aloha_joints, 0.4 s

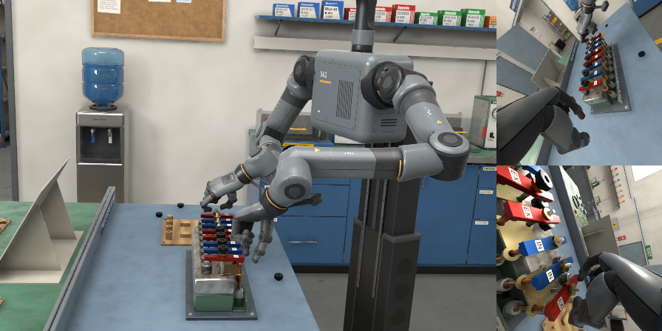R joints 8 38 -62 116 -25 -96 60, 418 -177 164, 2 -51 -86, 100 -6 6, 16, tips 17 24 108, 26 68 109, 6 44 74, -13 40 67. L joints 15 65 -24 103 90 -58 -60, 539 299 217, 17 4 -98, -25 97 0, 13, tips 16 -26 123, 25 -67 125, 6 -43 74, -13 -40 67. Torso joints 891. Base. Camera 1129 1417 719, -44 -87 -23, -89 45 5
[0.265, 1.126, -0.425, 1.799, 1.571, -1.009, -1.049, 0.13, 0.016, -0.026, 0.123, 0.025, -0.067, 0.125, 0.006, -0.043, 0.074, -0.013, -0.040, 0.067, 0.134, 0.660, -1.087, 2.027, -0.438, -1.677, 1.043, 0.17, 0.017, 0.024, 0.108, 0.026, 0.068, 0.109, 0.006, 0.044, 0.074, -0.013, 0.040, 0.067, 0.891, 0.000, 0.000, 0.000]

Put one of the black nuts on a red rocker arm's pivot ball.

[0.266, 1.127, -0.425, 1.800, 1.571, -1.010, -1.048, 0.13, 0.016, -0.026, 0.123, 0.025, -0.067, 0.125, 0.006, -0.043, 0.074, -0.013, -0.040, 0.066, 0.150, 0.667, -1.044, 2.144, -0.410, -1.770, 0.961, 0.17, 0.017, 0.023, 0.108, 0.025, 0.068, 0.109, 0.006, 0.044, 0.074, -0.013, 0.040, 0.067, 0.890, 0.000, 0.000, 0.000]
